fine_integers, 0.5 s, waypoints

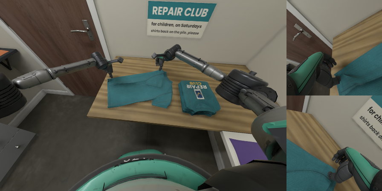R 698 -227 71, 8 1 -100, 99 9 8, 39, tips 15 20 125, 21 74 125, 4 73 125, -12 74 122, -28 76 109. L 666 131 71, 7 1 -100, -99 -8 -7, 39, tips 15 -20 124, 21 -74 125, 4 -74 125, -12 -74 121, -27 -76 109. Base. Head -9 49. Camera 110 -12 534, 58 -10 -81, -15 -99 1
69779,-22692,7124,20847,22730,917,3869,1495,1984,12451,2100,7371,12546,361,7335,12506,-1233,7403,12196,-2785,7605,10928,66552,13070,7093,-22730,20889,-759,3898,1514,-1977,12377,2105,-7367,12503,437,-7383,12525,-1241,-7354,12149,-2737,-7588,10913,0,0,0,-1496,8608

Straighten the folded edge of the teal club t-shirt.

57318,-21105,10060,21299,22689,592,3907,1502,1962,12436,2073,7411,12535,406,7312,12503,-1230,7410,12192,-2779,7624,10928,57627,12437,9921,-22525,21443,-476,3906,1533,-1985,12379,2094,-7289,12485,419,-7462,12564,-1273,-7342,12175,-2750,-7601,10935,21,-6,-1,-1498,8608
